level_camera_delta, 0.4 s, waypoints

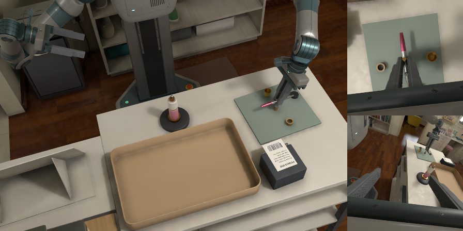R -433 1034 1139, 90 44 9, 20 -22 -95, 128. L 310 1243 993, -26 96 -10, -35 0 94, 12. Base. Camera 2189, -6 80 60, 100 8 0

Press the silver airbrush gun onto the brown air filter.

L491474499500498500488 B500500500
